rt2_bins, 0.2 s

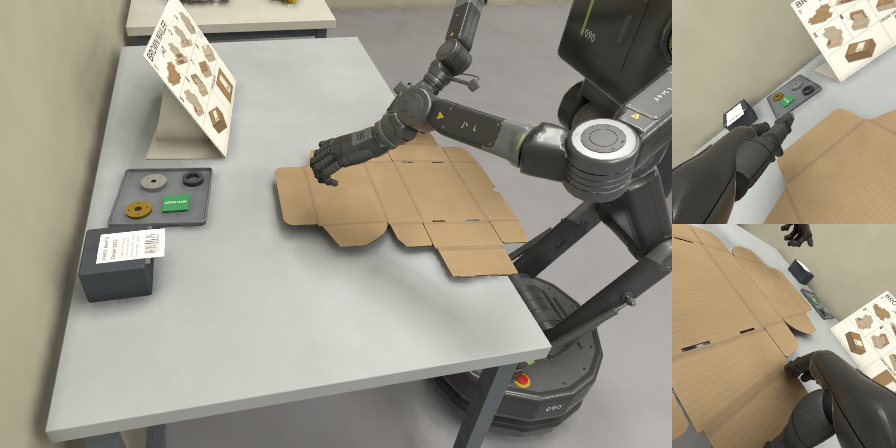R 353 -252 819, 14 0 -99, 92 38 13, 96, tips 15 -13 123, 21 106 124, 4 106 125, -13 107 122, -28 104 102. L 604 55 918, 10 -14 -99, -98 18 -12, 0, tips 65 -96 80, 23 -80 105, 5 -84 111, -13 -79 106, -32 -69 91. Base. Camera 832 907 1551, -19 -74 -65, -98 21 4

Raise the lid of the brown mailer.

0 127 128 131 128 110 128 0 128 128 128 128 128 128 128 128 128 128 128 128 128 128 128 159 118 130 126 132 125 255 128 128 128 128 128 128 128 128 128 128 128 128 128 128 128 128 128 128
